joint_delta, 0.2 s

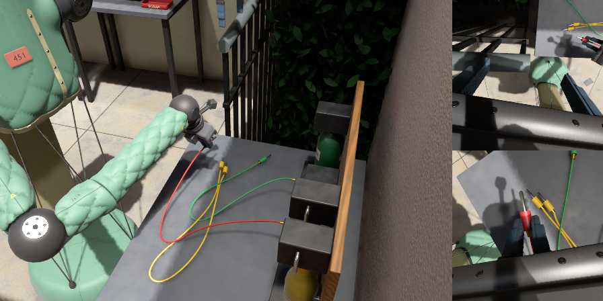R joints 63 20 -82 110 63 -71 3, 617 195 133, 5 42 -90, 99 -11 0, 13. L joints -12 116 18 123 113 -79 38, 581 451 463, 0 0 -100, 0 -100 0, 110. Torso joints 749. Base. Camera 1189 -658 993, -38 65 -66, 88 48 -3

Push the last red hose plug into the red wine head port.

R513537532521494474579487 L501499499500499499499500 B500500500
